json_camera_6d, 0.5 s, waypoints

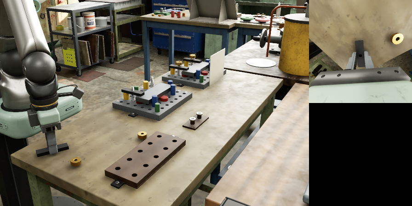R -277 118 905, 2 92 40, 45 35 -82, 21. Base. Camera 483, -2 -91 -40
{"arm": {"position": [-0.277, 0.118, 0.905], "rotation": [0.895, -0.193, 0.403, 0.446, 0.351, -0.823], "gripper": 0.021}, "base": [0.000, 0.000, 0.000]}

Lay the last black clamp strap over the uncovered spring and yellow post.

{"arm": {"position": [-0.270, 0.089, 0.905], "rotation": [0.908, -0.182, 0.378, 0.419, 0.357, -0.835], "gripper": 0.000}, "base": [0.000, 0.000, 0.000]}
